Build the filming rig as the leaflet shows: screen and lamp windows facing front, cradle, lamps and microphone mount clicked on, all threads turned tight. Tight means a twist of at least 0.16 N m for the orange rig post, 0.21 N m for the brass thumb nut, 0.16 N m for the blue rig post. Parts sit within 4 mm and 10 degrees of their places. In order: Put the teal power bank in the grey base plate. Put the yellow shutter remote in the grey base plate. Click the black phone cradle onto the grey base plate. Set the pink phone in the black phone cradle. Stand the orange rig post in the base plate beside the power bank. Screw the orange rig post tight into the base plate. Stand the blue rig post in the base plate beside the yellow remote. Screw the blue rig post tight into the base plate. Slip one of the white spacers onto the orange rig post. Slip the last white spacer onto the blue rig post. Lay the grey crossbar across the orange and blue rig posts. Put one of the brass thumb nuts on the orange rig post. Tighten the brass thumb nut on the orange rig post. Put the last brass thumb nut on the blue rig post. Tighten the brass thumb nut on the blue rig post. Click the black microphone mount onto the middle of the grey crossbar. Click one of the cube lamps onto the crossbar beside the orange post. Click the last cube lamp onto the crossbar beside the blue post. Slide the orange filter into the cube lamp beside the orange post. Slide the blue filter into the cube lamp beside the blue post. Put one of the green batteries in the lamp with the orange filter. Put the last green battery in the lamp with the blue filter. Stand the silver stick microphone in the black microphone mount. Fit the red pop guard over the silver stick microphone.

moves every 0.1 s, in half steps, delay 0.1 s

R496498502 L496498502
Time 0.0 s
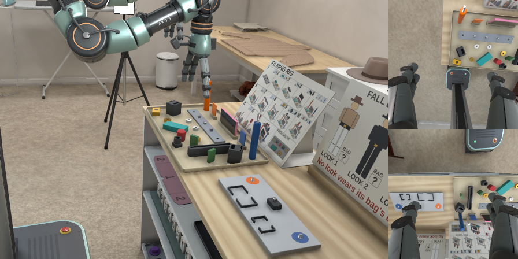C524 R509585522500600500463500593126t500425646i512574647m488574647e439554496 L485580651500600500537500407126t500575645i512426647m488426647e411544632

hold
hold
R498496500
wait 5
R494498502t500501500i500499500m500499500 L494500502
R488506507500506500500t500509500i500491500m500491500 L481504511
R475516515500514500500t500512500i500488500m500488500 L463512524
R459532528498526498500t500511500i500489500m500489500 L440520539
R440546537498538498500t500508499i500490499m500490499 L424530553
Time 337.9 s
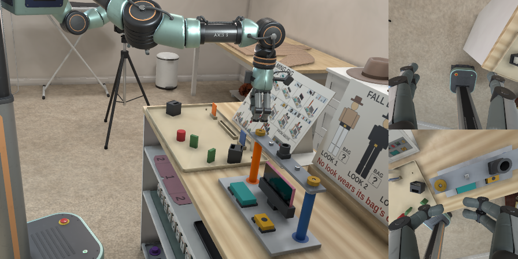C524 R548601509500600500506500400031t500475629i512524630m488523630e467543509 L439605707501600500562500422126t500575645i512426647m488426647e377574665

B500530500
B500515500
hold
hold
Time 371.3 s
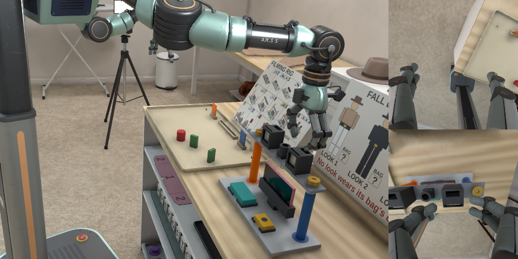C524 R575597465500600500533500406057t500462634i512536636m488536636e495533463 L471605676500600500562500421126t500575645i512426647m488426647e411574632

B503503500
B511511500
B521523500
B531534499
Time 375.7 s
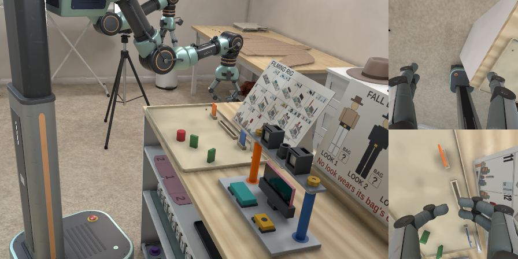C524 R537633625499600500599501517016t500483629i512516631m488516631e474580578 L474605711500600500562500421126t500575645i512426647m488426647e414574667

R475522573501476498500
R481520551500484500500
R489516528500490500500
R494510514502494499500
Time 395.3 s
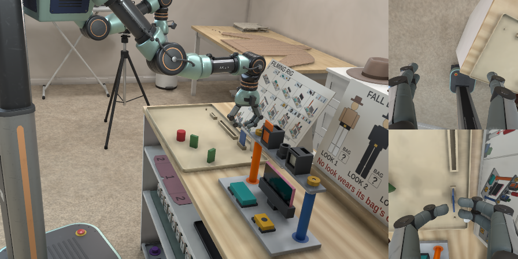C524 R555639576501600500594500534015t500484629i512516631m488516630e485572538 L468605684500600500561500421126t500575645i512426647m488426647e407574640

hold
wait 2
R499512496501498502500
R498528494t500504501i500496500m500496500
R499532496t500505501i500495500m500495500
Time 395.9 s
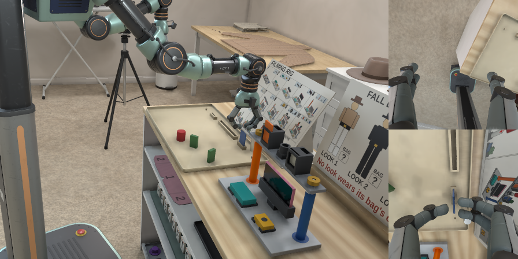C524 R555642575499600500594501535014t500484629i512515631m488515630e485572538 L468605684500600500561500421126t500575645i512426647m488426647e407574640

R498528499i500495500
R498516499t500504500i500495500m500495500
Rt500504500i500495500m500495500
Rt500504500i500495500m500495500
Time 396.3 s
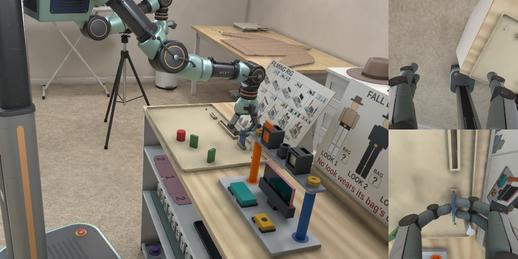C524 R555647575499600500594501535002t500490630i512509631m488509631e486571539 L468605684500600500561500421126t500575645i512426647m488426647e407574640

Rt500499500i500499500m500498500 L498498499
Rt500503497i500497498m500497498
Rt500508494i500494496m500494496
R498494501t500511491i500491494m500492494
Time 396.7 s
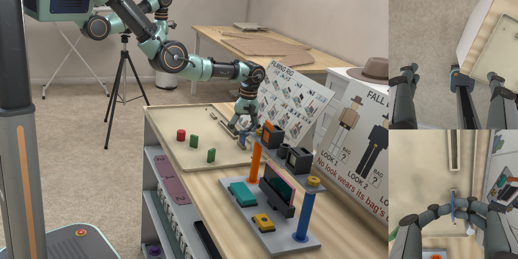C524 R555647575500600500594500535000t500491629i512507630m488507630e486571539 L468605684500600500561500421126t500575645i512426647m488426647e407574640

R496476501t500510493
R497450497t500510494i500491495m500492496
R500422485
R508402471
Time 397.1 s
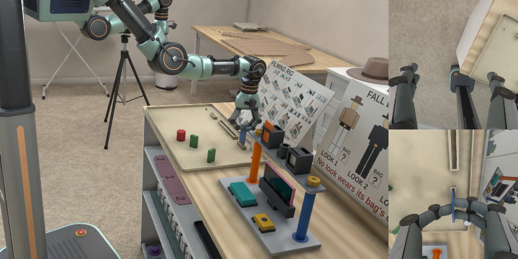C524 R555637574500600500594500535000t500491629i512507630m488507630e485572536 L468605684500600500561500421126t500575645i512426647m488426647e407574640

R520402445
R527416420
R535430401500502500500
R535442397
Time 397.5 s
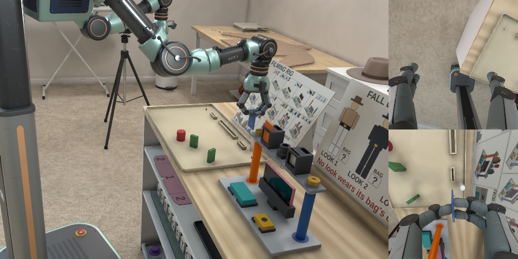C524 R563618556500600500594500534000t500491629i512507630m488507630e490569523 L468605684500600500561500421126t500575645i512426647m488426647e407574640

R534446391
R531446389
R526446391
R523446390
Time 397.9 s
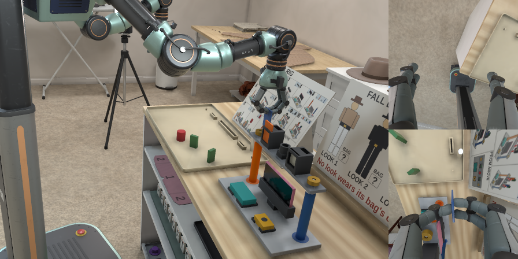C524 R569608535500600500594500534000t500491629i512507630m488507630e495560506 L468605684500600500561500421126t500575645i512426647m488426647e407574640

R520446386500502500500
R517446389
R512446389
R508446388
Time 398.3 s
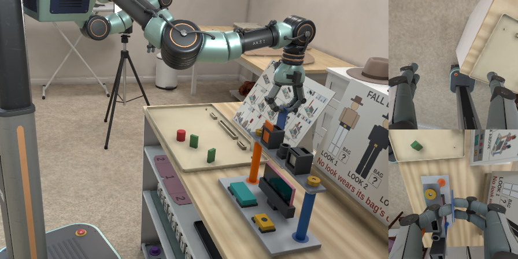C524 R573597511500600501594500533000t500491629i512507630m488507630e496549491 L468605684500600500561500421126t500575645i512426647m488426647e407574640

R506444386
R502446389
R499450394498502501500
R499452399
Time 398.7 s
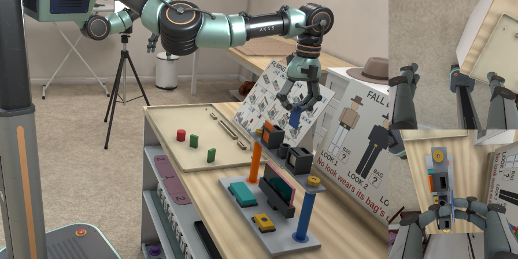C524 R575586486500600500594500533000t500491629i512507630m488507630e496537480 L468605684500600500561500421126t500575645i512426647m488426647e407574640

R497462424
R496474449m500491495
R495486476
hold
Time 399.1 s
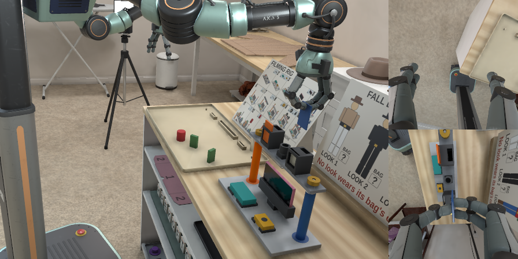C524 R575581474500600500595500533000t500491629i512507630m488507630e496531478 L468605684500600500561500421126t500575645i512426647m488426647e407574640

hold
hold
hold
hold
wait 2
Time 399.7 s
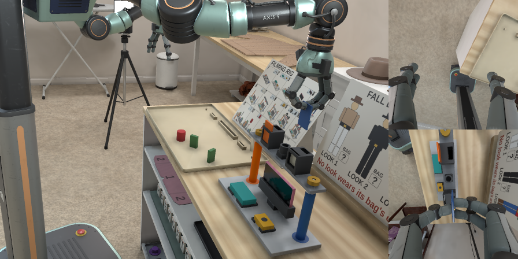C524 R575581474500600500595500533000t500491629i512507630m488507630e496532478 L468605684500600500561500421126t500575645i512426647m488426647e407574640

B496498500
B487493500
B477487500
R489496491 B473486500
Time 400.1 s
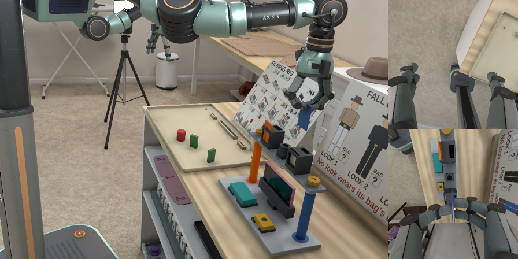C524 R573580469499600499595501533000t500491629i512507630m488507630e494531472 L466606679500600500561500421126t500575645i512426647m488426647e405574635

B481490500
hold
R500498516500500500500
hold
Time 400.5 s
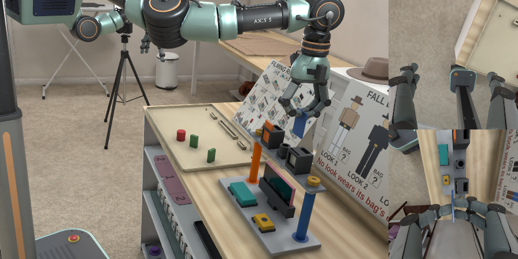C524 R570581463500600501595500532000t500491629i512507630m488507630e491532467 L463605673501600501561500421126t500575645i512426647m488426647e403573630

R502498514
hold
hold
hold
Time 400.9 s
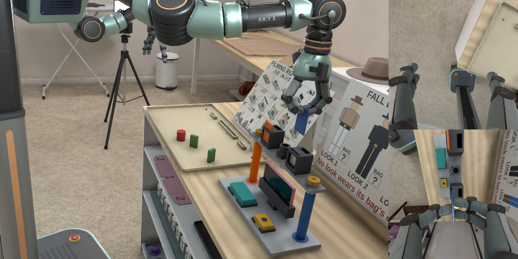C524 R571581465499600500595500533000t500491629i512507630m488507630e491531467 L464605675500600500561500421126t500575645i512426647m488426647e403574630

hold
hold
hold
R497504503 L498500501
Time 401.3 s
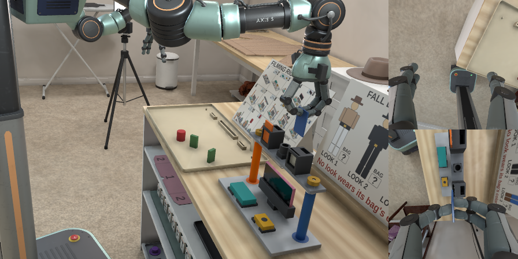C524 R571581464500600500595500532000t500491629i512507630m488507630e491531467 L464605675500600500561500421126t500575645i512426647m488426647e403573631

R495512497
R495522497t500509495m500491494
R497528503
R498530507
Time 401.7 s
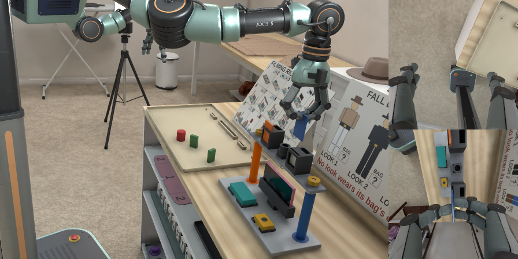C524 R571586464499600500595500532000t500491629i512507630m488507630e492533468 L464605674500600500561500421126t500575645i512426647m488426647e403574630

R498526507
R497518505
R497510503 L496498501
R494504502
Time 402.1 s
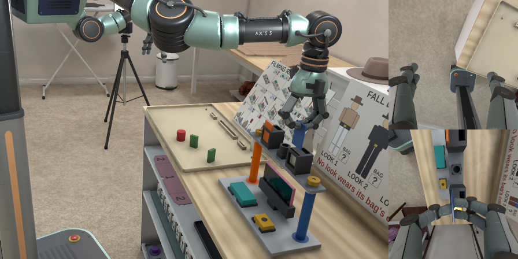C524 R571591465500600500595500532000t500491629i512507630m488507630e492536470 L464605674500600500561500421126t500575645i512426647m488426647e403574630

hold
R496496499
hold
hold
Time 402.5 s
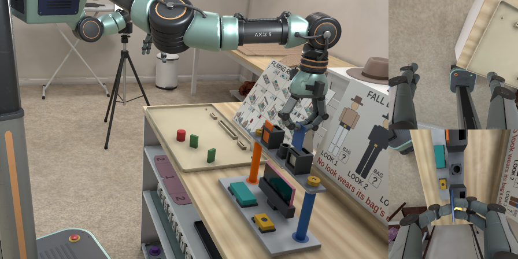C524 R571591465500600500595500532000t500491629i512507630m488507630e492536470 L464605674500600500561500421126t500575645i512426647m488426647e403574630

hold
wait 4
R494496500
hold
hold
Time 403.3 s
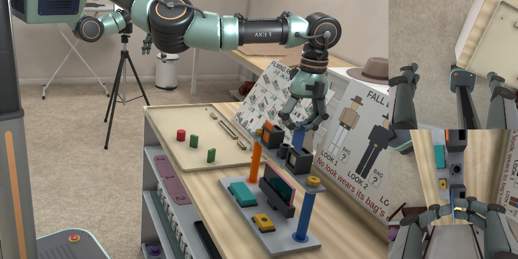C524 R571591465500600500595500532000t500491629i512507630m488507630e492536470 L464605674500600500561500421126t500575645i512426647m488426647e403574630

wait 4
R496498499
R493500498499500498500
R493502496501500498500
R492502494
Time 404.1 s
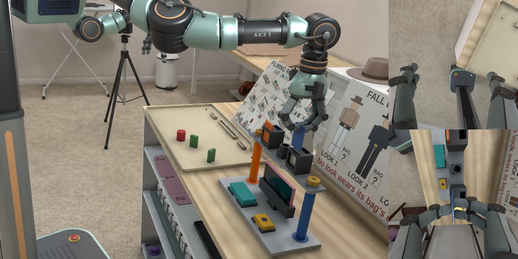C524 R571591465500600500595500533000t500491629i512507630m488507630e491535468 L464605674500600500561500421126t500575645i512426647m488426647e403574630

R495500495
R495500497
R496502501
R494506502
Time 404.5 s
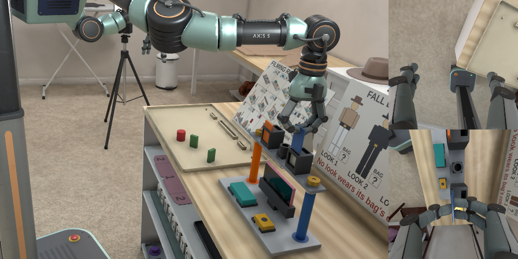C524 R571592464500600501595499533000t500491629i512507630m488507630e491535468 L464605674500600500561500421126t500575645i512426647m488426647e403574630

R494508500
R494508500
R496506499
R496508499
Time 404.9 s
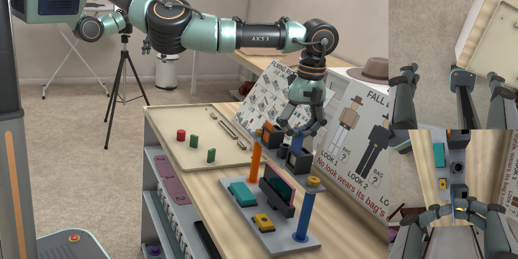C524 R571595464501600501595499532000t500491629i512507630m488507630e491536469 L464605674500600500561500421126t500575645i512426647m488426647e403574630

R496508501
R494510502
R496510501
R496510499
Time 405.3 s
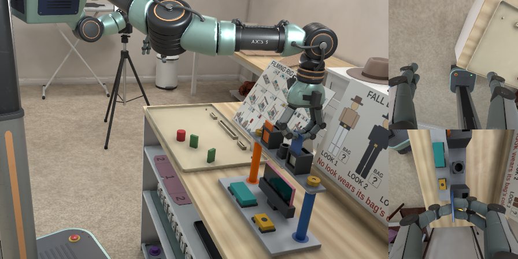C524 R571597464500600501595499533000t500491629i512507630m488507630e491537469 L464605674500600500561500421126t500575645i512426647m488426647e403574630

R496508499
R494508500
R496508501
R496508501
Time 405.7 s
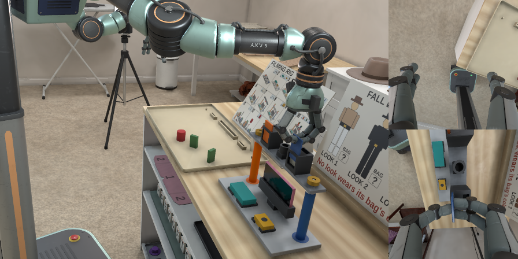C524 R571599464500600501595499532000t500491629i512507630m488507630e491538470 L464605674500600500561500421126t500575645i512426647m488426647e403574630

R496508499
R494510500
R494510500
R496508501
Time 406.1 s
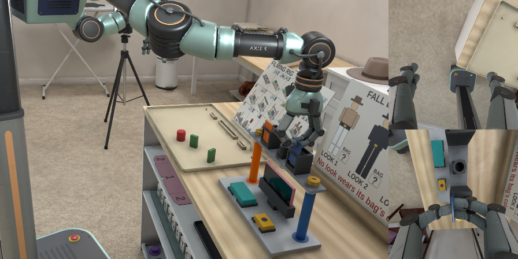C524 R571601464500600501595499532000t500491629i512507630m488507630e491539470 L464605674500600500561500421126t500575645i512426647m488426647e403574630

R496508501
R496508499
R496510499
R496508499
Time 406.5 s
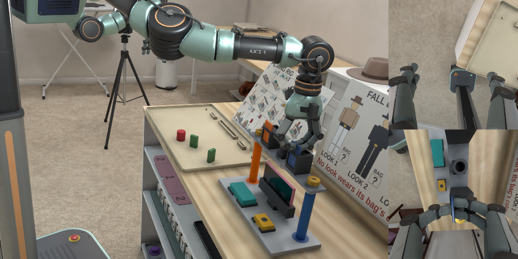C524 R571604464500600501595499533000t500491629i512507630m488507630e491540471 L464605674500600500561500421126t500575645i512426647m488426647e403574630

R494506502t500509495i500490494
hold
hold
R496498499
hold
